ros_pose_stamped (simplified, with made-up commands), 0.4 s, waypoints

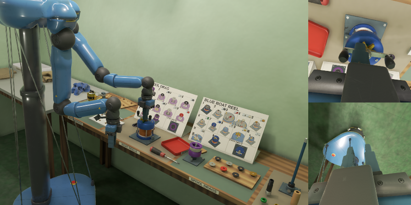R 318 -378 129, 0 0 -100, -35 -94 0, 24. L 536 -133 164, 0 0 -100, -65 76 0, 0. Base. Camera 210 -1619 862, 23 90 -36, 97 -21 8
right_pose: {position: {x: 0.3177, y: -0.3783, z: 0.1292}, orientation: {x: -0.984, y: 0.180, z: 0.002, w: 0.000}}
right_gripper: {position: 0.0239}
left_pose: {position: {x: 0.5362, y: -0.1334, z: 0.1636}, orientation: {x: -0.345, y: 0.939, z: -0.001, w: 0.001}}
left_gripper: {position: 0.0000}
base: {forward: 0.0000, left: 0.0000, turn_left: 0.000}

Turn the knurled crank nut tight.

right_pose: {position: {x: 0.3174, y: -0.3780, z: 0.1295}, orientation: {x: -0.984, y: 0.180, z: 0.001, w: 0.000}}
left_pose: {position: {x: 0.5533, y: -0.1191, z: 0.1643}, orientation: {x: -0.345, y: 0.938, z: 0.001, w: 0.000}}
base: {forward: -0.0003, left: 0.0001, turn_left: 0.000}
